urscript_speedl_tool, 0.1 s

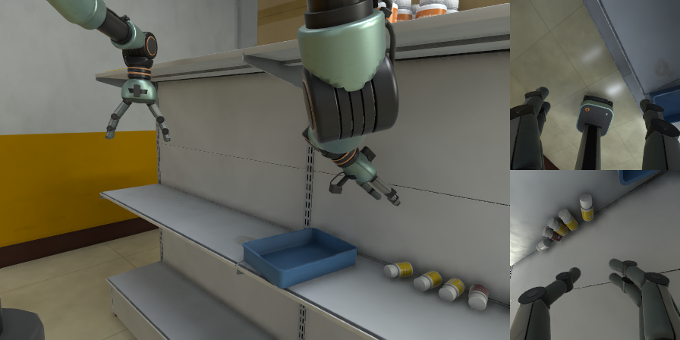R 318 196 766, 73 64 25, -24 -10 96, 40, tips 0 -29 145, 12 28 147, -12 28 147. L -318 76 911, -5 100 -1, 98 5 17, 126, tips 0 75 145, 12 -74 147, -12 -74 147. Camera 1085, 0 18 98, 100 -2 0

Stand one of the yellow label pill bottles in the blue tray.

speedl(in_tool([0.068, -0.017, 0.059, 0.00, 0.00, 0.00]), a=5) # right
rq_move(173) # right
set_thumb([0.000, 0.000, 0.000]) # right
set_index([0.000, 0.000, 0.000]) # right
set_middle([0.000, 0.000, 0.000]) # right
speedl(in_tool([0.007, 0.003, 0.086, 0.00, 0.00, 0.00]), a=5) # left
rq_move(0) # left
set_thumb([0.000, 0.000, 0.000]) # left
set_index([0.000, 0.000, 0.000]) # left
set_middle([0.000, 0.000, 0.000]) # left
